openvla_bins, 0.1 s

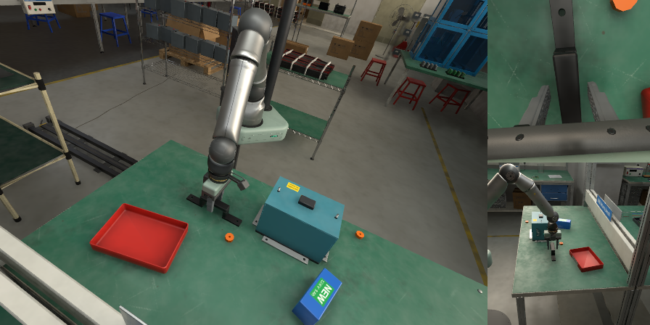R -98 136 797, -18 76 62, -43 51 -74, 48. Base. Camera 662, 17 -76 -63

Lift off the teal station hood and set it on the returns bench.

130 121 122 128 128 128 111 128 128 128
